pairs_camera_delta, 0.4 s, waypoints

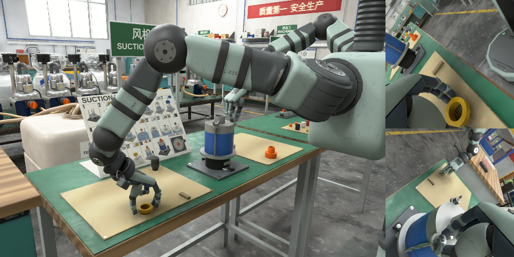R 152 -37 1043, -2 97 26, -80 14 -58, 4, tips 12 27 104, 13 51 105, 5 37 62, -9 34 55. L -128 210 760, -1 96 26, -75 16 -64, 49, tips 13 -9 104, 20 -70 105, 5 -70 105, -8 -34 55. Base. Camera 416, 1 -97 -26

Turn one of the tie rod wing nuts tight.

R: position x=+1 y=+0 z=+0 rotation rx=-0.6 ry=+27.0 rz=+7.5 grip=-4 thumb thumb_x=+3 thumb_y=+24 thumb_z=-10 index index_x=+4 index_y=-24 index_z=-12 middle middle_x=+0 middle_y=+0 middle_z=-5 ring ring_x=+0 ring_y=+0 ring_z=-3 | L: position x=+0 y=+0 z=+0 grip=+1 thumb thumb_x=+0 thumb_y=+0 thumb_z=+0 index index_x=+0 index_y=+0 index_z=+0 middle middle_x=+0 middle_y=+1 middle_z=+0 ring ring_x=+0 ring_y=+0 ring_z=+0 | base forward=+0 left=+0 turn_left=+0.0
